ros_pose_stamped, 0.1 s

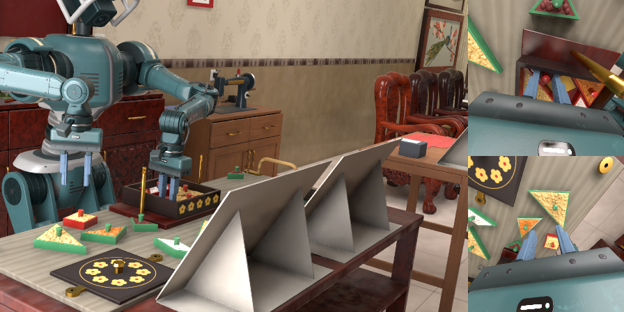R 428 -376 1005, 0 1 -100, -76 -65 -1, 39. L 465 -80 912, -1 0 -100, -100 1 1, 26. Base. Camera 1483 -1350 1406, -53 82 -22, 83 56 9
right_pose: {position: {x: 0.4276, y: -0.3761, z: 1.0046}, orientation: {x: -0.909, y: 0.416, z: -0.001, w: 0.004}}
right_gripper: {position: 0.0388}
left_pose: {position: {x: 0.4648, y: -0.0804, z: 0.9125}, orientation: {x: 0.703, y: -0.711, z: -0.001, w: 0.003}}
left_gripper: {position: 0.0258}
base: {forward: 0.0000, left: 0.0000, turn_left: 0.000}

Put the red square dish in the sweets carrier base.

right_pose: {position: {x: 0.4126, y: -0.3581, z: 1.0046}, orientation: {x: -0.900, y: 0.436, z: -0.001, w: 0.004}}
right_gripper: {position: 0.0319}
left_pose: {position: {x: 0.4648, y: -0.0783, z: 0.9415}, orientation: {x: 0.703, y: -0.711, z: 0.000, w: 0.003}}
